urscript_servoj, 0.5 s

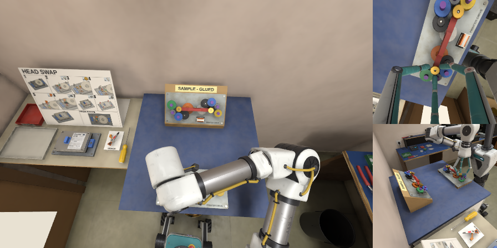R joints 128 16 -66 126 125 -100 -57, 379 69 74, 0 0 -100, -100 9 1, 30, tips 0 -22 199, 19 11 199, -18 10 200. Torso joints 147. Base. Camera 295 5 742, 47 6 -88, 13 -99 0
servoj([2.2371, 0.2813, -1.1571, 2.1973, 2.1759, -1.7429, -1.0033])
rq_move(211)
set_thumb([0.000, -0.022, 0.199])
set_index([0.019, 0.011, 0.199])
set_middle([-0.018, 0.010, 0.200])
set_torso([0.147])
set_base([0.000, 0.000, 0.0000])

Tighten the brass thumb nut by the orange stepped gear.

servoj([2.2248, 0.2729, -1.1388, 2.1975, 2.1707, -1.7645, -2.1356])
set_index([0.018, 0.011, 0.199])
set_middle([-0.019, 0.010, 0.200])
set_torso([0.146])
set_base([0.000, 0.000, -0.0001])
